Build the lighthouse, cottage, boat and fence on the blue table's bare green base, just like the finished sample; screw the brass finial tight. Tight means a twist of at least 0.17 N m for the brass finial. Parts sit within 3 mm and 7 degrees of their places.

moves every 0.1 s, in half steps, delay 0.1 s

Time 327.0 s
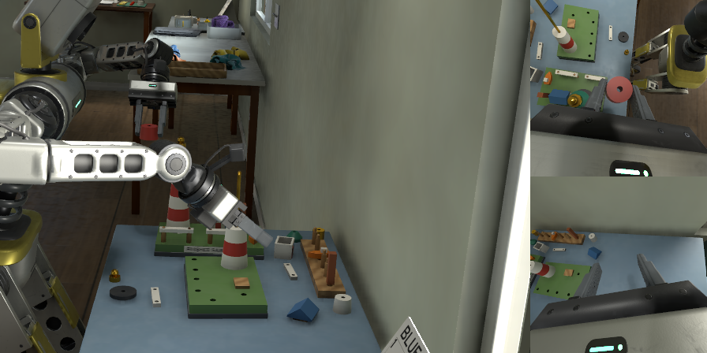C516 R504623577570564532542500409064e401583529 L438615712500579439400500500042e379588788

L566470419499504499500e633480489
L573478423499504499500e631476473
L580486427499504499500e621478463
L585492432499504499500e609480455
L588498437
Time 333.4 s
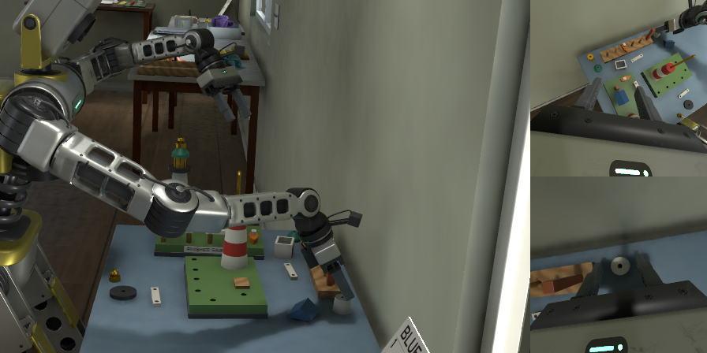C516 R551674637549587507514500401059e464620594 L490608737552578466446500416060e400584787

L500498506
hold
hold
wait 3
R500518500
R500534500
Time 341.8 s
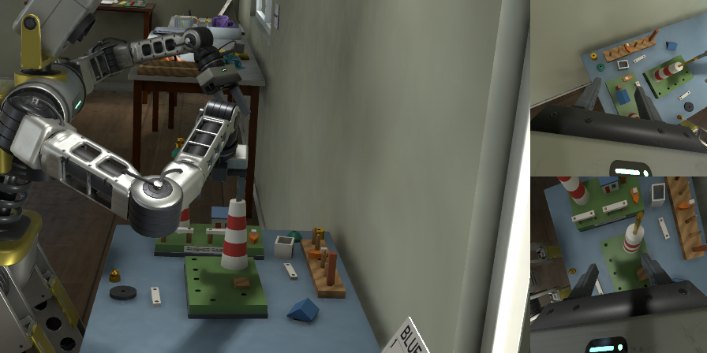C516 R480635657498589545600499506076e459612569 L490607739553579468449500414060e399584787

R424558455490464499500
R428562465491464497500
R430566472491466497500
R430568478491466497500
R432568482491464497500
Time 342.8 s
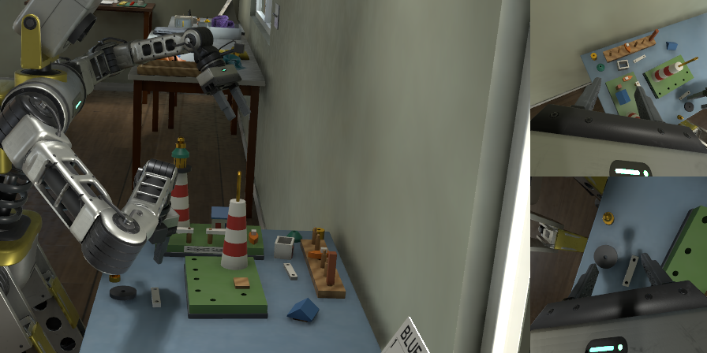C516 R442670642481596522574500567076e445624558 L490607739553579468449500414060e399584787

R471530489497484497500
R487516493499492499500
hold
hold
R500500500
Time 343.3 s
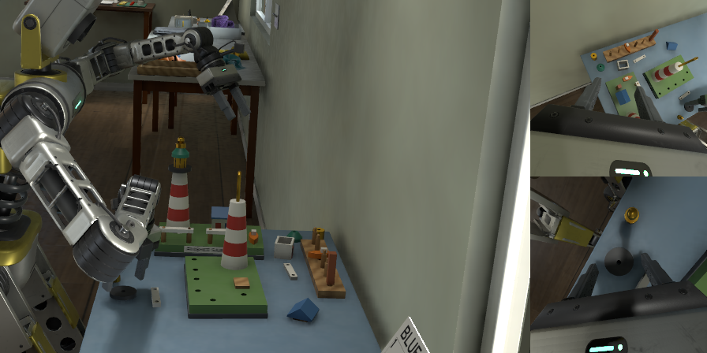C516 R436678639481597517565499576076e442627558 L490607739553579468449500414060e399584787

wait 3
R500512500
R497524500499500501500
R497528500
R500524500
R500514500
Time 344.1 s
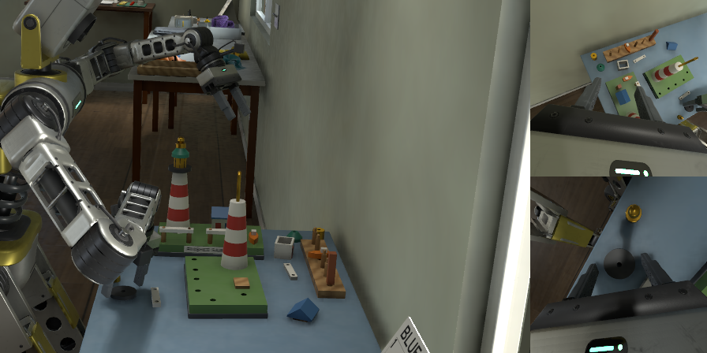C516 R435681639480597516565500576076e441628558 L490607739553579468449500414060e399584787

hold
hold
R501500499500500500460
R501500499500500500460
R500500500500500500460
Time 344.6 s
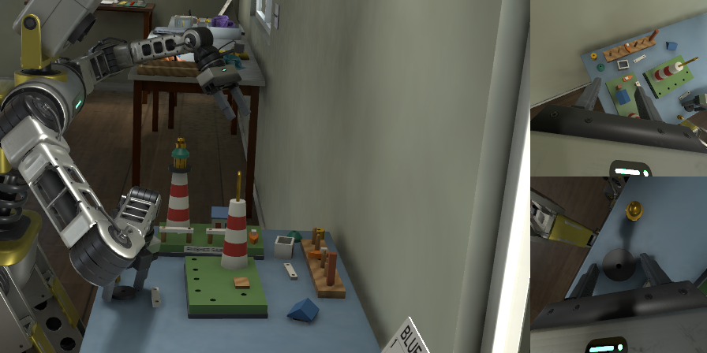C516 R435684639480597517565500576058e441629558 L490607739553579468449500414060e399584787

R500500500500500500490
R500496500500500500490
R501482501500504500490
R504462504500510500500
R513438510500518500500
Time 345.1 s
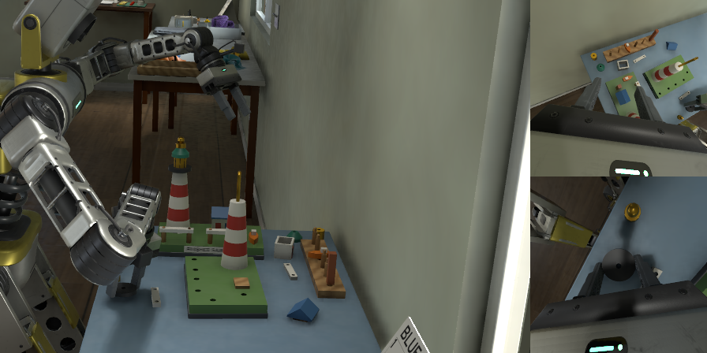C516 R436681639480597517566500575054e441628558 L490607739553579468449500414060e399584787

R524420515500526500500
R534414522500532500500
R542412526500534500500
R544412529500534500500
R547414531500536500500
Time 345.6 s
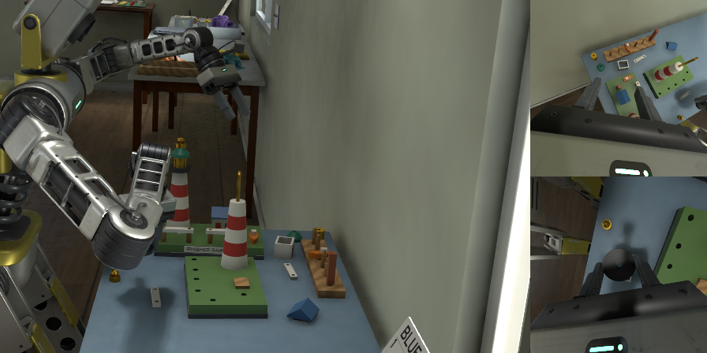C516 R444658644486597522584500554054e449623561 L490607739553579468449500414060e399584787

R550416531500536500500
R552418530500534500500
R552418533500534500500
R553418534500534500500e539434534
R556422534500536500500e535426530
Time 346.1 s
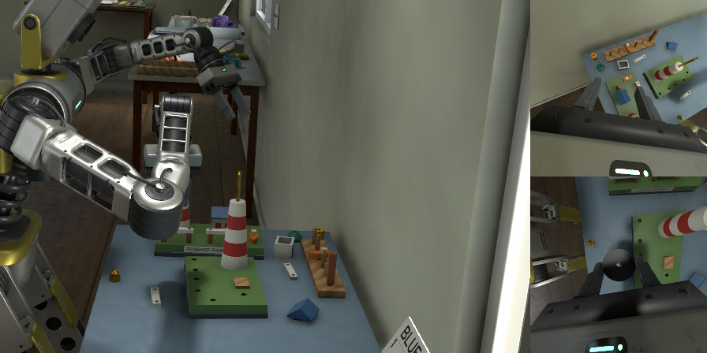C516 R458635653494597525597501523054e460613572 L490607739553579469449500414060e399584787

R559424534501536499500e529426533
R562428537501534499500e523426531
R567432540500534500500
R573448545500534500500
R579466548501534499500
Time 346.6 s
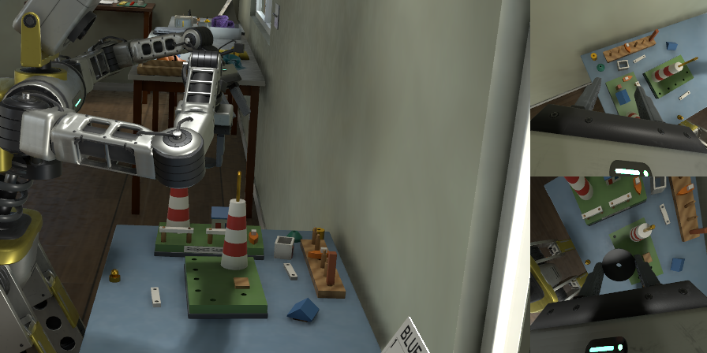C516 R474617662501597526600501493054e468593582 L490607739553579469449500414060e399583787

R577494546501534499500
R567522540500532497500
R546536524500522497500
R521536512501514499500
R506524503
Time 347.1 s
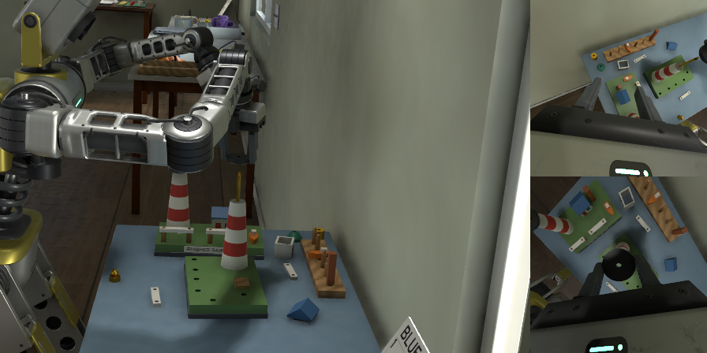C516 R492617673508597524594501465054e471589594 L490607739553579469449500414060e399583787

R500510500
hold
hold
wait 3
R501504499
R500510497
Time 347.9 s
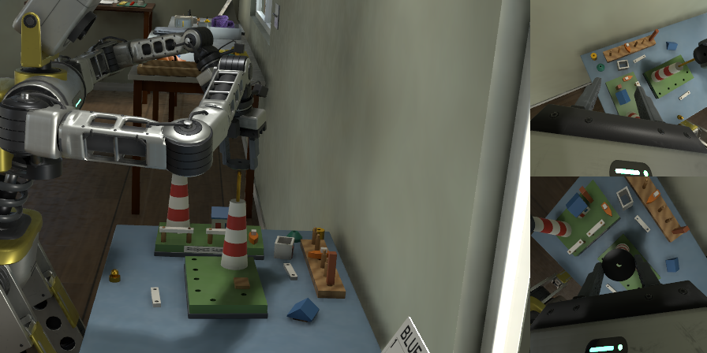C516 R493620673509597524593500462054e471591594 L490607739553579468449500414060e399583787

R499512499
R500512500
R500512500
R500512500
hold
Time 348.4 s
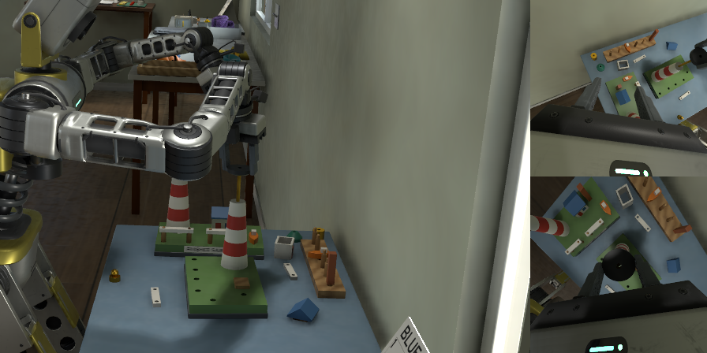C516 R493623673510597524593500462054e471593593 L490607739553579468449500414060e399583787

hold
hold
R500514500
R500530500
R500544500
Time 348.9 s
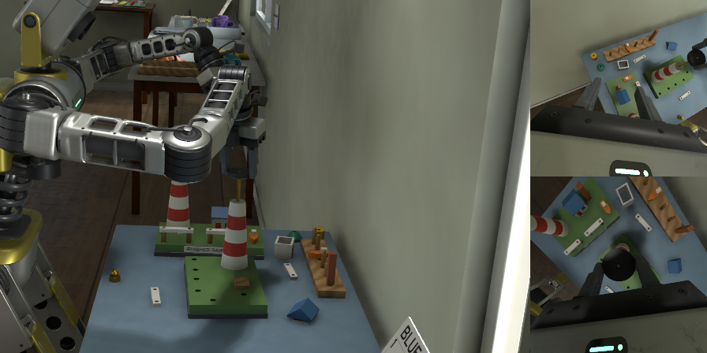C516 R493626673509597524593501462054e470594593 L490607739553579468449500414060e399583787

R500552500
R500548500
R499536499
R499526499
R500520500
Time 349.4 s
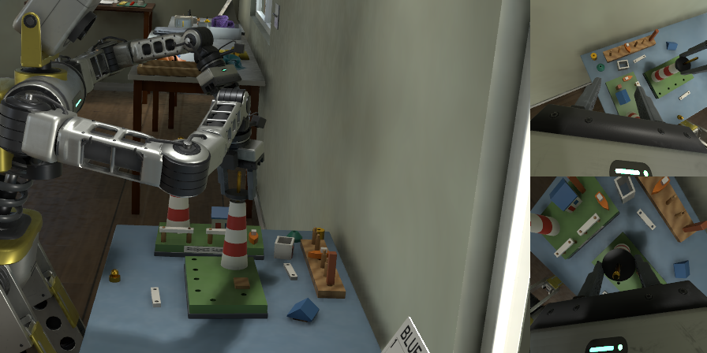C516 R492637673510596524593500462054e469600591 L490607739553579468449500414060e399583787

R500512500
hold
hold
R500506500497500500516 L513516501500496500490
R500502497 L528534502500492500500
R500486494 L544552503500488500500
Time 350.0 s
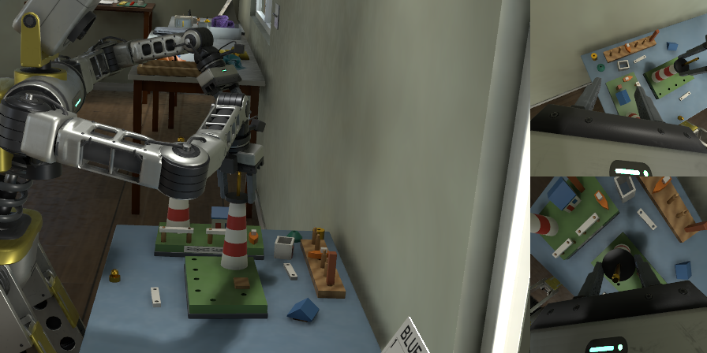C516 R492639673510596524593500462054e469601591 L491608739554579469450500413058e399584787

R498462487500502500500 L555566503500484500500
R498454462500512500500 L562574504500480500500
R501456435500522500500 L567578503500480500500
R507462412500530500500 L567580503500480500500e556510482
R509470398499534501500 L567582506501480499500e556510479
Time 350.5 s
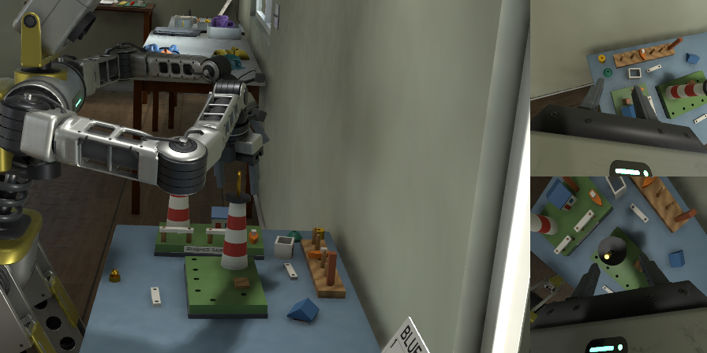C516 R492631667511597523590500456070e468597585 L504624740557579476462499407050e410586785

R512480392499534501500 L567580506501480499500
R512484392499534501500 L568580504500480500500
R512488389497534503500 L567580503500480500500
R512494389497532503500 L565580504501480499500
R513500391499532501500 L567580506501480499500
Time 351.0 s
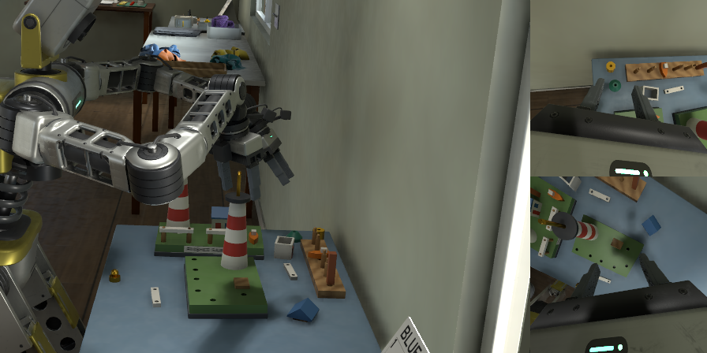C516 R495625638517597518572500430070e459595563 L522646741560579487480499402050e427591777

R513504391499532501500 L567580506499480499500
R512506389499532501500 L564576506499482499500
R512508389499532501500 L558568506501482499500
R512508389497532503500 L544552503501486499500
R513504391497532503500 L530536501501490499500
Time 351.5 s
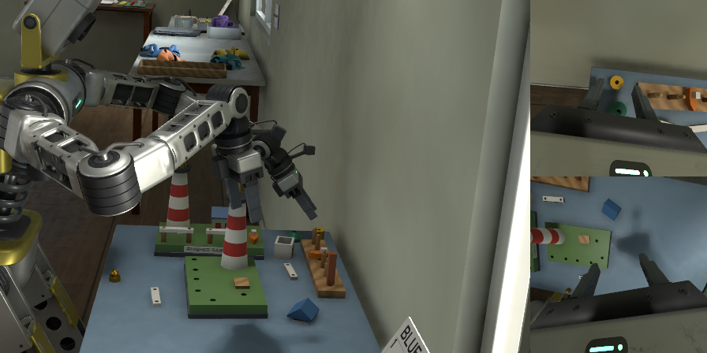C516 R498625605521597511545500410070e444595545 L541670742561579499499500400050e443603762

R512500395499530501500 L517518502
R509500401499526501500
R507500423499520501500
R505498449500514500500
R502498474500508500500
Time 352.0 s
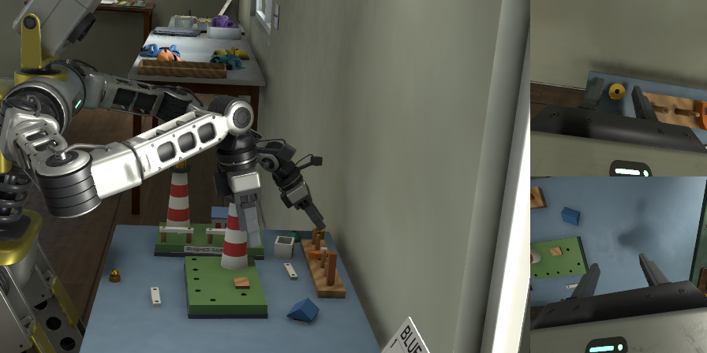C516 R500626578520598504520500402070e432593537 L545675742562579502503500400050e446606757

hold
hold
hold
hold
hold
hold
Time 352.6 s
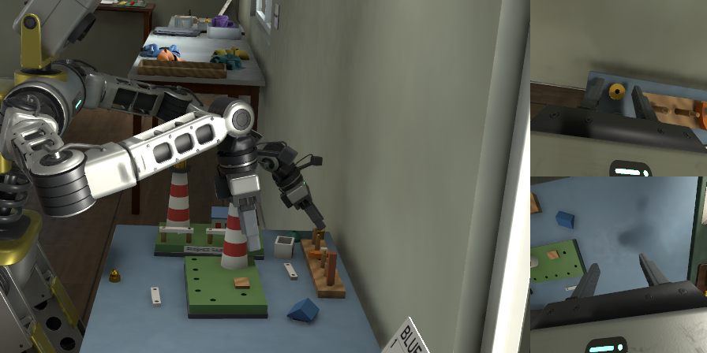C516 R501626575520598504517500401070e430593537 L546675742562579502503500400050e446606757

L500514500
L499528499e504508490
L499534499
L500530500
L500520500
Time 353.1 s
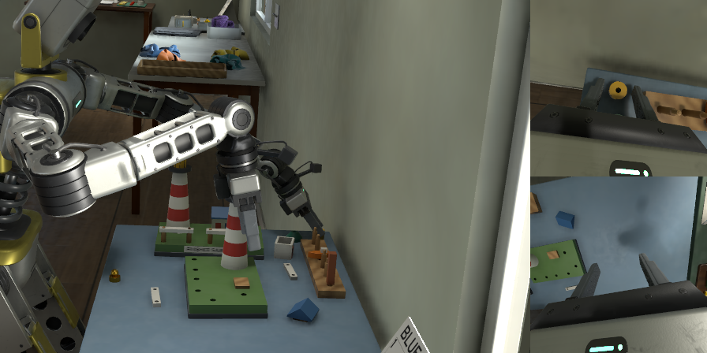C516 R501626575521598504517500401070e431593537 L545679742562579502503500400050e447608755

hold
hold
hold
L499500501500500500460
L499500501500500500460
L500500500500500500460
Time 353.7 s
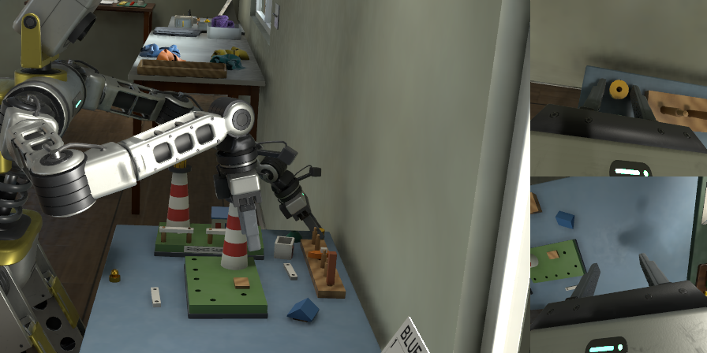C516 R501626575520598504517500401070e430593537 L545682742562579502503500400044e447609754

L500500500500500500490
L499488499500502500490
L498470496500506500490
L488448483500514500500
L472432465499524501500
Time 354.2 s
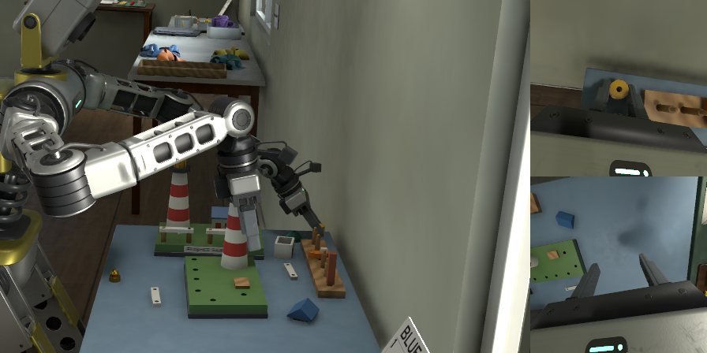C516 R501626575520598504517500401070e430593537 L545678741562579500500500400029e446607756

R500500500 L459424450499530501500
L453424439500532500500
L452424435500532500500
L450424433499530501500e477462527
L449424432499528501500e483458520
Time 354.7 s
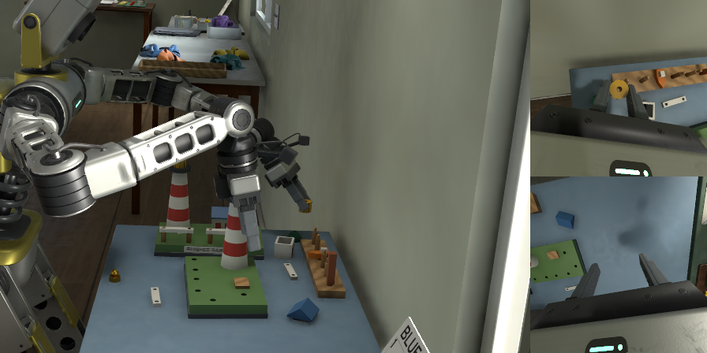C516 R501626575520598504517500401070e431593537 L535659728560579485475500403029e439597767

L450426430500526500500
L450426430500526500500
L452426432500524500500
L450428430499522501500
L450430430499520501500
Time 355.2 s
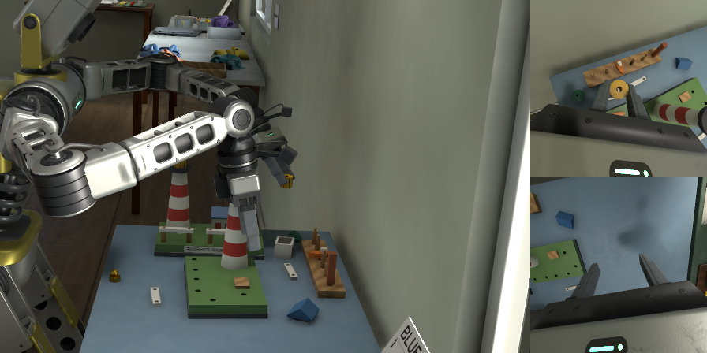C516 R501626575520598504517500401070e431593537 L519636708554578470451500413028e435588771

L450430428500518500500
L449434426500516500500
L449438423500514500500
L447444422499514501500e519464477
L446460421500512503500
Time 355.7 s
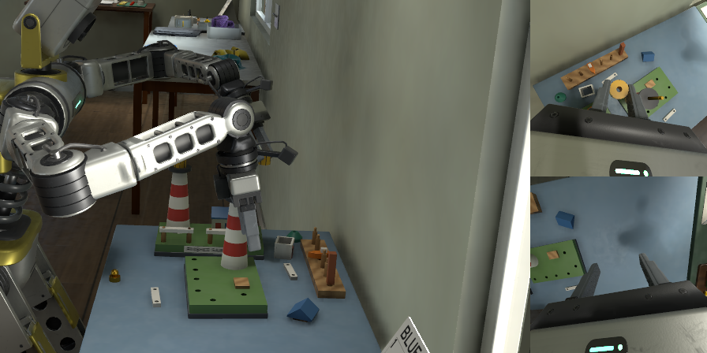C516 R501626575520598504517500401070e431593537 L507620690549578462439500421028e437580769

L444480419500510500500
L456500433500508500500
L474518461
L488524483
L497514494
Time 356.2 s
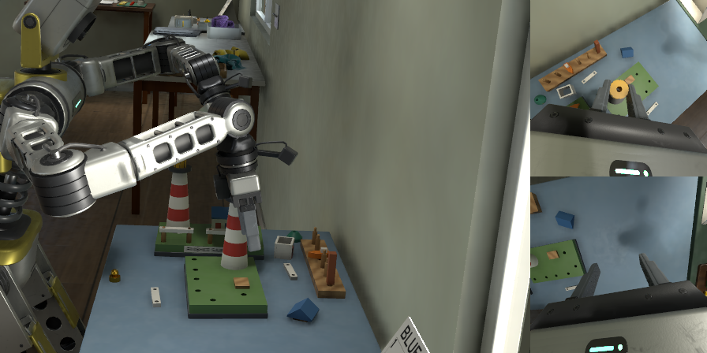C516 R501626575520598504517500401070e431593537 L494617672545579459433500426028e443576762

L499504499
hold
hold
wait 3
L500504500
L499510501
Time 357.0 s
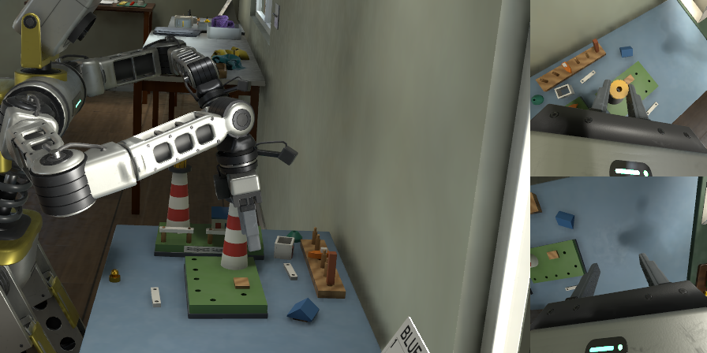C516 R501626575520598504517500401070e430593537 L494618671545579458433500426028e444576762

L499512501
L500512500
L500512500
L500512500
hold
